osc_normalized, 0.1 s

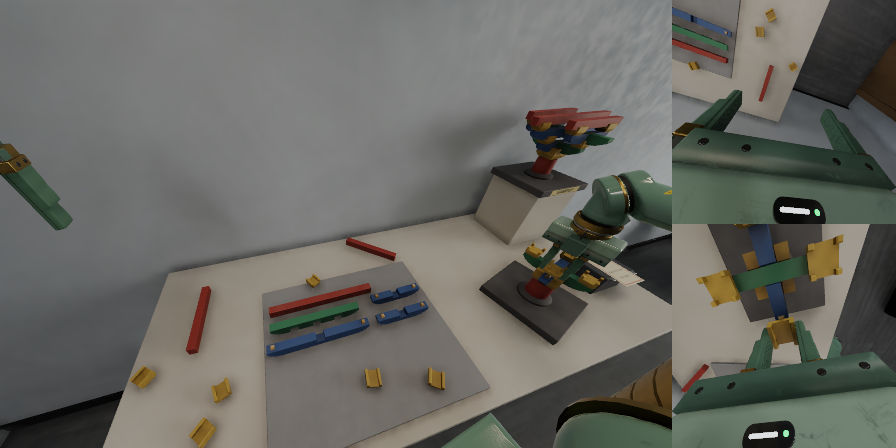R 267 -664 178, 0 0 -100, -99 -15 0, 31. L 471 249 440, 0 0 -100, 0 100 0, 110. Base. Head -23 38. Camera 141 -34 599, 73 -31 -62, -39 -92 0

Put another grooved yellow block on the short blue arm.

[0.002, -0.001, -0.017, 0.000, 0.000, 0.000, 0.61, 0.000, 0.000, 0.000, 0.000, 0.000, 0.000, -1.00, 0.000, 0.000, 0.000, 0.000, 0.000]
